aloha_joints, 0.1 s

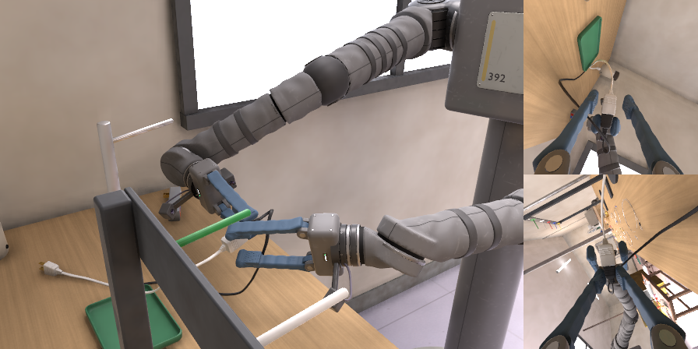R joints 80 5 125 42 80 147 -79, 689 -244 157, 26 96 -9, -28 -2 -96, 20. L joints 48 -13 -27 44 96 -43 42, 734 -219 145, 46 -88 -14, 30 0 95, 50. Camera 1201 241 575, -68 -60 -42, -66 75 -1
[0.834, -0.220, -0.463, 0.771, 1.672, -0.742, 0.726, 0.40, 1.400, 0.084, 2.181, 0.735, 1.393, 2.569, -1.384, 0.16]

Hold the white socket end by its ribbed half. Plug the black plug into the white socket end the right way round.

[0.786, -0.162, -0.495, 0.904, 1.631, -0.754, 0.833, 0.40, 1.414, 0.088, 2.146, 0.756, 1.403, 2.515, -1.363, 0.01]
